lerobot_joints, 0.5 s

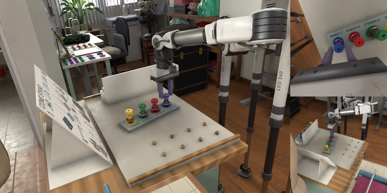R joints -59 109 86 136 74 79 -167, 567 -66 83, 1 0 -100, 100 2 1, 37. Torso joints 624. Base. Camera 1040 666 501, -41 -80 -44, -86 50 -10
{"j1.pos": -58.7, "j2.pos": 109.4, "j3.pos": 86.1, "j4.pos": 135.7, "j5.pos": 74.0, "j6.pos": 78.7, "j7.pos": -167.3, "grip.pos": 34, "t1.pos": 623.7, "forward.pos": 0.0, "left.pos": 0.0, "turn_left.pos": 0.0}

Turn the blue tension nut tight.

{"j1.pos": -58.6, "j2.pos": 109.6, "j3.pos": 86.2, "j4.pos": 135.6, "j5.pos": 73.9, "j6.pos": 78.6, "j7.pos": -168.3, "grip.pos": 0, "t1.pos": 623.7, "forward.pos": -0.1, "left.pos": 0.1, "turn_left.pos": 0.0}
